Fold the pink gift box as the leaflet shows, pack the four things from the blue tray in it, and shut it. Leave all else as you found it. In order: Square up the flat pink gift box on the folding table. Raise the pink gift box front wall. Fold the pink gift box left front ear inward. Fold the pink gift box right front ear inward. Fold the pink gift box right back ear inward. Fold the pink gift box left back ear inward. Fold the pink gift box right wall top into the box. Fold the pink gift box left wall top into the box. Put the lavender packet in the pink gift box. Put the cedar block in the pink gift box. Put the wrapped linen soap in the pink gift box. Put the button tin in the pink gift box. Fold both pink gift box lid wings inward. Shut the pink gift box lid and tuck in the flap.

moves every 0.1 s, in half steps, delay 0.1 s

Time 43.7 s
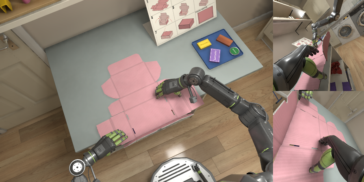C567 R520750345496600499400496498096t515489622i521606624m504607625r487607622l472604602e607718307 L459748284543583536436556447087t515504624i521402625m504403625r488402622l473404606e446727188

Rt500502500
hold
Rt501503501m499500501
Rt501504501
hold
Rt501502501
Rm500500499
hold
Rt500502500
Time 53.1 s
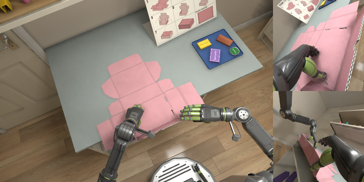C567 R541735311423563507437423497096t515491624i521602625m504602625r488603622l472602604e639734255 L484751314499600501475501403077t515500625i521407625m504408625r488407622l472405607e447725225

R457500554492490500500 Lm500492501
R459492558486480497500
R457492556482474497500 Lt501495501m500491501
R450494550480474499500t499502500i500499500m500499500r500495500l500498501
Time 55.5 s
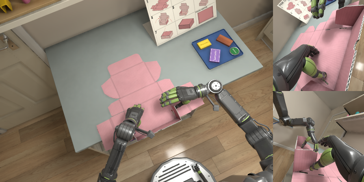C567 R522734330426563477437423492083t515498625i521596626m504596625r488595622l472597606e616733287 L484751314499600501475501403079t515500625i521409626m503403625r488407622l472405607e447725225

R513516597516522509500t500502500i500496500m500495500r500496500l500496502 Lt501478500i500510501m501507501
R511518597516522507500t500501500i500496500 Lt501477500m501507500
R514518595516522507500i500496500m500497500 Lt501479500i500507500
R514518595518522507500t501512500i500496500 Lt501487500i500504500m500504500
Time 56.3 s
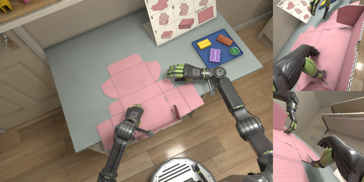C567 R528740369418555513444418493061t516511625i521587626m504588625r488591622l472593608e604728297 L484751315500600501475501403069t515494624i521412626m504410625r488407622l472405607e447725225

Lt500501500i500498500
Ri500501500 Lt500502500i500497500
R498500500
Lt500503501m500498501
L498524490506500504500
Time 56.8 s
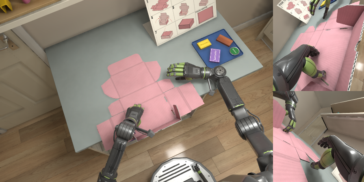C567 R528740369418555514444418493073t515503624i521591626m504591625r488591622l472593608e604728297 L484751315500600501475501403069t515494624i521412626m504409625r488407622l472405607e447725225

L501510488516500509500t500503500i500496500
L503506486526500511500m500498500
L503506486531500511500
L503506484531500513500
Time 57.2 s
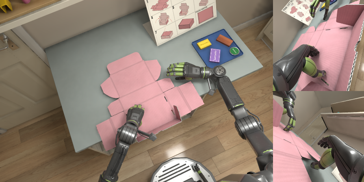C567 R527740369418555514443418493073t515503624i521591626m504591625r488591622l472593608e604728297 L484750314493599513475511404071t515495624i521408626m504409625r488407622l472405607e447727218

L503508486531500513500
L501508488531500513500
L501510488531502515500t501504500
R486500493 L500510490524502511500
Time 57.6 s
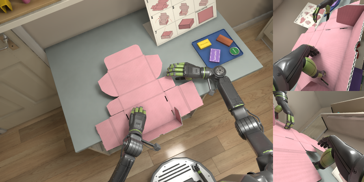C567 R528740369418555514443418493073t515503624i521591626m504591625r488591622l472593608e604728297 L485749313484592535473530409072t514494624i521408626m504408625r488407622l472405607e450731208

R465502484 L498510494512500505500
R451502478
R447502477t500502500i500501500m500499500r500499500e484510489
R463502482t500505501i501500500r500495500l500495501 L494510502492500498500
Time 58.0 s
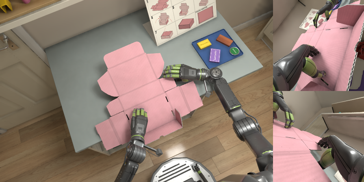C567 R520741366418555514443418493073t515503624i521591626m504591625r488591622l472593608e601730295 L485749312481588543471536411073t514495624i521408626m504408625r488407622l472405607e451732205

R482500489500500498500t500514500i500495500m500496500l500496501 L494510506480500491500
R494496498i500494500r500501500l500499500 L492512510473500487500
R500498500500500498500t500511499i500494500m500496500l500502500 L492512510469500487500
R500498500502500498500t500491500i500502500m500501500 L492516508469500487500e484478543
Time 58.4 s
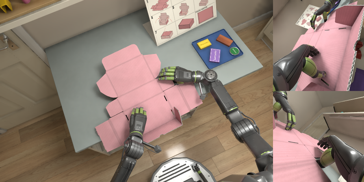C567 R516741364418556514443418493056t515516624i521586626m504587625r488588622l472590609e600730295 L484750313487595529473525407074t515497624i521408626m504408625r488407622l472405607e448729214

R500498500502500496500t500487500 L494518506469500485500
Rt500486500 L494522504469500485500
R498496498500500498500t500495500m500499500r500499500l500499500 L494528504469500485500
R494490496500498494500t500506500i500499500r500495500l500495501 L496528500476500489500
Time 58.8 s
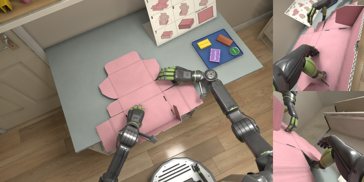C567 R517741364420558515441420493071t515502624i521589626m504588625r488589622l472591609e601730295 L484751314497600507475506403074t515497624i521408626m504409625r488407622l472405607e446725224

R486484493501494486500t501524499i500492500m500495499 L496526496488500495500
R482480491503494480500t502534496i500486500m500492499
R480478491503492478500t504542489i499480498m500489498
R478480491503492476500t502521495i500490499m500495500
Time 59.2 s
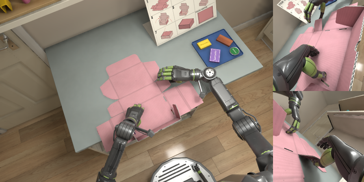C567 R514738363426566512433427489036t516528623i521578626m504581624r488584622l472586610e602727299 L484751315501600500475501403074t515498624i521409626m504409624r488407622l472405607e446724225

R476482489503492476500t498480504i500503500m500499501r500493500l500494500
R473486487503490474500t497464507i501509501r500495500l500495500
R471490487503490470500t498469504i500503501m500498501r500493500l500496500
R469494487503490468500t500482499i501500500r500497500l500497499
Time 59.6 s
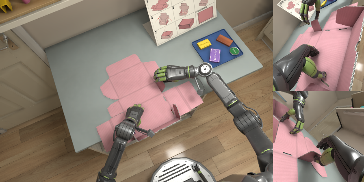C567 R509735360439579510421441482048t514514625i521577626m504578625r488579622l472581610e601721305 L484751315501600500475501403074t515498624i521409626m504409624r488407622l472405607e446724225

R469500485503490470500t501490499i500498500m500499500r500499500l500501500
R467504484503490470500t501503500i500497500m500499500r500494500l500493500
R465504482505490470500t502524499i499490498m500496499
R463510482503492472500t503537496i499485497m500493498
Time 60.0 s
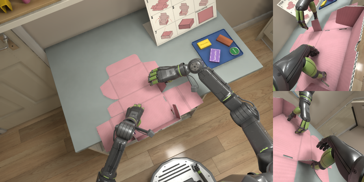C567 R503736357458590508411462474055t514504624i521573626m504575625r488573622l472576610e595714311 L484751315501600500475501403074t515498624i521409626m504409624r488407622l472405607e446724225

R459522482501494476500t503544489i499481494m500490497
R463526484499494482500t502522494i500491497m500495498
R474526489501496488500t501510496i500491498m500490499r500493500l500493500
R484524493500496490500t498476508i501514505m500504503r500499500l500500499
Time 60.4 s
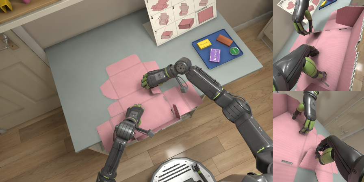C567 R496741353473596508408477470002t517544618i520557621m504566622r488570622l472572610e586710312 L484751315501600500475501403074t515498624i521409626m504409624r488407622l472405607e446724226

R486524493500496490500t498475507i501514504r500502500l500502500
R490518496t498482505i501514503m500506502
R496508498500500498500i500502500m500500501r500499500l500499500
R508488502500502504500t500492500i500504500m500504500r500504500l500504500
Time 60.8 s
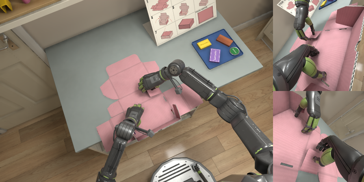C567 R494746352478597508407482468033t515522625i521571626m504570626r488570622l472573609e582710312 L484751315501600500475501403074t515498624i521409626m505409624r488407622l472405607e446724226

R522466507499504514500
R535456514501506520500
R545458518501508524500
R535472514499506518500t500503500
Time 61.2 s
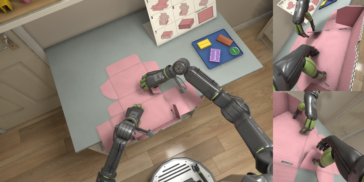C567 R497740354471595508408474470043t515515625i521573625m504573625r488574622l472576609e589711312 L484751315501600500475501403074t515498624i521409626m505409624r488407622l472405607e446724226

R516488507500502508500t500505500
R502496500500500502500
hold
hold
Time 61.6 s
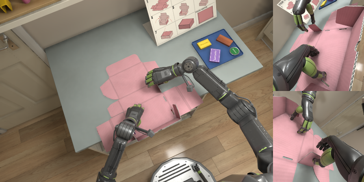C567 R502736356463592509410466473040t515519625i521574625m504574625r488574622l472576609e594713311 L484751315501600500475501403074t515498624i521409626m504409624r488407622l472405607e446724225

hold
R510474500t500499500i500502500m500502500r500502500l500502500e514486509 L498500492
R524456497t500487500i500514500m500514500r500514500l500513500 L494474494498502500500
R535486476500502500500t500482500i500519500m500519500r500519500l501515499 L480458505510506496500i500501500l500501500
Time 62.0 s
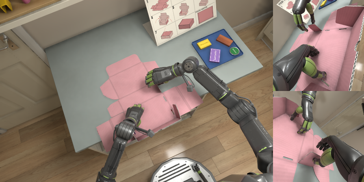C567 R503733356463592509410467473042t515518625i521575626m504575626r488576622l472578610e597711312 L484750314501600499475499403076t515498624i521408626m504407625r488407622l472405607e446723226

R537534446498504498500 L465452514522512493500t500499500m500501500r500501500l500501501
R530544425496510494500l500506498 L457460518528516491500i500502500m500502500r500502500l500502501
R518530421494518492500i500501500 L451470520530516491500l500501501
R505520434493526488500l500502499 L449476522532516492500
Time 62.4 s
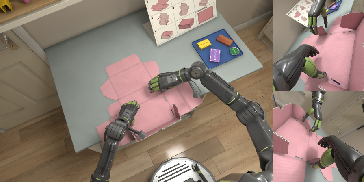C567 R510738347465593509408468477075t515502625i521593626m504592626r488593622l473592608e606717307 L477742318505599512468513406074t515498624i521409626m504408625r488408622l472406608e442721222

R500514452489530485500 L449476522533516490500
R498508464489530483500 L449478522533514490500
R497506470489530483500 L451480520531514489500
R495504472489532485500 L451484516530514491500
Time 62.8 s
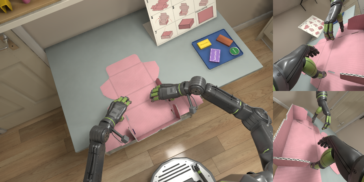C567 R511741335479597508402479501076t515501625i521593626m504593625r488594622l472594607e610721303 L465737324517592536458540418073t515498624i521410626m504409625r488408622l472408608e438719215

R495504472489532485500 L449488512532514492500
R495502474489532483500 L448498508533512490500
R495506476491532484500 L446504503533510490500
R495518478491528486500 L446514495535510490500
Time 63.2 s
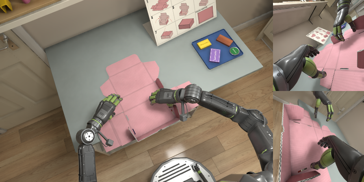C567 R510743329492600504404492526076t515501625i521593626m504593625r488594622l472594607e605723302 L454735327527579554456561434073t515498624i521410626m504409625r488409622l472408608e441723214

R497532480493524488500 L444520489535510490500
R501530486496514494500 L445526487533508490500
R502520494498504498500 L449524488531506489500
R504518500 L470516493520504493500
